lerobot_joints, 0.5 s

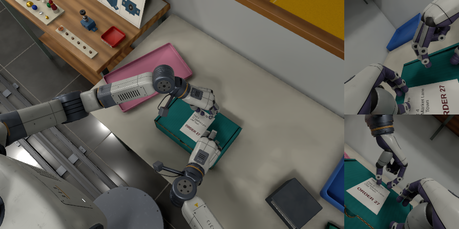R joints 24 59 -69 129 -30 -63 90, 474 -195 906, 53 3 -85, 84 6 53, 38, tips 16 20 125, 24 73 125, 6 73 125, -10 40 66, -21 39 60. L joints 42 4 -49 75 57 -56 -30, 569 -138 900, 8 -24 -97, -31 91 -25, 18, tips 13 -30 125, 24 -62 125, 6 -63 125, -10 -40 66, -22 -39 60. Torso joints 753. Base. Camera 224 -277 1760, 29 26 -92, 56 -83 -6
{"right_j1.pos": 23.9, "right_j2.pos": 59.3, "right_j3.pos": -69.4, "right_j4.pos": 129.2, "right_j5.pos": -29.7, "right_j6.pos": -62.5, "right_j7.pos": 90.0, "right_grip.pos": 40, "right_thumb_x.pos": 16.2, "right_thumb_y.pos": 20.1, "right_thumb_z.pos": 124.8, "right_index_x.pos": 23.8, "right_index_y.pos": 73.2, "right_index_z.pos": 125.2, "right_middle_x.pos": 6.4, "right_middle_y.pos": 73.3, "right_middle_z.pos": 125.4, "right_ring_x.pos": -9.8, "right_ring_y.pos": 40.0, "right_ring_z.pos": 65.8, "right_little_x.pos": -21.4, "right_little_y.pos": 38.7, "right_little_z.pos": 59.5, "left_j1.pos": 42.4, "left_j2.pos": 3.6, "left_j3.pos": -48.6, "left_j4.pos": 75.3, "left_j5.pos": 56.8, "left_j6.pos": -55.5, "left_j7.pos": -29.7, "left_grip.pos": 18, "left_thumb_x.pos": 13.0, "left_thumb_y.pos": -30.1, "left_thumb_z.pos": 124.6, "left_index_x.pos": 23.6, "left_index_y.pos": -62.2, "left_index_z.pos": 125.3, "left_middle_x.pos": 6.4, "left_middle_y.pos": -63.0, "left_middle_z.pos": 125.2, "left_ring_x.pos": -9.5, "left_ring_y.pos": -40.2, "left_ring_z.pos": 66.2, "left_little_x.pos": -21.6, "left_little_y.pos": -38.8, "left_little_z.pos": 60.0, "t1.pos": 752.7, "forward.pos": 0.0, "left.pos": 0.0, "turn_left.pos": 0.0}

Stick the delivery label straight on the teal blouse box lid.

{"right_j1.pos": 28.0, "right_j2.pos": 59.1, "right_j3.pos": -64.1, "right_j4.pos": 125.8, "right_j5.pos": -25.3, "right_j6.pos": -65.5, "right_j7.pos": 87.9, "right_grip.pos": 55, "right_thumb_x.pos": 14.9, "right_thumb_y.pos": 13.0, "right_thumb_z.pos": 124.5, "right_index_x.pos": 23.8, "right_index_y.pos": 79.9, "right_index_z.pos": 125.1, "right_middle_x.pos": 6.4, "right_middle_y.pos": 80.5, "right_middle_z.pos": 125.3, "right_ring_x.pos": -9.9, "right_ring_y.pos": 39.9, "right_ring_z.pos": 65.7, "right_little_x.pos": -20.7, "right_little_y.pos": 38.9, "right_little_z.pos": 58.9, "left_j1.pos": 46.1, "left_j2.pos": 9.9, "left_j3.pos": -43.6, "left_j4.pos": 83.2, "left_j5.pos": 56.9, "left_j6.pos": -62.2, "left_j7.pos": -21.8, "left_grip.pos": 54, "left_thumb_x.pos": 15.1, "left_thumb_y.pos": -13.4, "left_thumb_z.pos": 124.4, "left_index_x.pos": 23.6, "left_index_y.pos": -80.2, "left_index_z.pos": 125.3, "left_middle_x.pos": 6.4, "left_middle_y.pos": -80.0, "left_middle_z.pos": 125.2, "left_ring_x.pos": -9.5, "left_ring_y.pos": -40.1, "left_ring_z.pos": 66.1, "left_little_x.pos": -21.3, "left_little_y.pos": -38.8, "left_little_z.pos": 60.3, "t1.pos": 752.1, "forward.pos": 0.0, "left.pos": 0.0, "turn_left.pos": 0.0}
